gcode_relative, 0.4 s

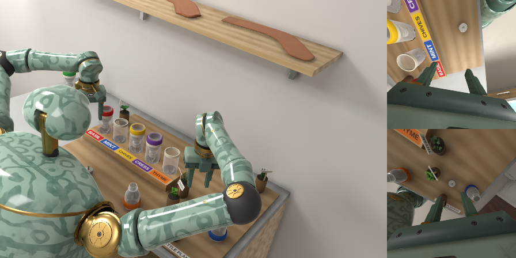R 465 -249 178, 0 1 -100, 71 -71 0, 43. L 461 247 182, 0 0 -100, -87 50 0, 68. Base. Camera -337 -686 929, 73 44 -52, 59 -79 15

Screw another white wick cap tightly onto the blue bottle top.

T1 G91 G1 X0.1 Y0.4 Z0.0
T2 G91 G1 X0.1 Y0.4 Z-0.2
M100 (base) -2.6 -4.7 -0.5
